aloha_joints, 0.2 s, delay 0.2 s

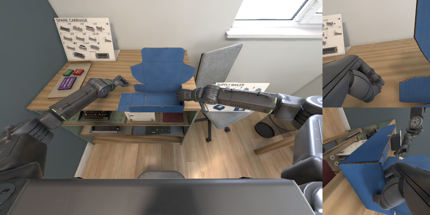R joints 77 53 -101 110 51 -24 -23, 542 -124 850, 62 -4 -79, 6 100 0, 3, tips 4 33 102, 18 48 104, 4 50 105, -10 51 102, -23 52 92. L joints 49 49 -60 85 48 -26 62, 654 217 857, 29 -55 -78, -96 -20 -21, 0, tips 12 -37 99, 19 -41 105, 4 -39 104, -11 -42 102, -23 -44 92. Torso joints 680. Base. Head 0 54. Camera 126 0 1340, 58 0 -82, 0 -100 0
[0.851, 0.861, -1.043, 1.489, 0.841, -0.455, 1.079, 0.00, 0.012, -0.037, 0.099, 0.019, -0.041, 0.105, 0.004, -0.039, 0.104, -0.011, -0.042, 0.102, -0.023, -0.044, 0.092, 1.348, 0.930, -1.759, 1.916, 0.891, -0.423, -0.393, 0.04, 0.004, 0.033, 0.102, 0.018, 0.048, 0.104, 0.004, 0.050, 0.105, -0.010, 0.051, 0.102, -0.023, 0.052, 0.092, 0.680, 0.000, 0.000, 0.000, -0.001, 0.950]

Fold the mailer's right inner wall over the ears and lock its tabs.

[0.851, 0.860, -1.043, 1.489, 0.840, -0.455, 1.079, 0.00, 0.007, -0.036, 0.100, 0.019, -0.040, 0.106, 0.003, -0.041, 0.105, -0.011, -0.043, 0.102, -0.023, -0.044, 0.092, 1.352, 0.941, -1.769, 1.925, 0.900, -0.416, -0.410, 0.04, 0.005, 0.032, 0.102, 0.018, 0.049, 0.104, 0.004, 0.051, 0.105, -0.010, 0.052, 0.102, -0.023, 0.053, 0.092, 0.680, 0.000, 0.000, 0.000, -0.001, 0.949]
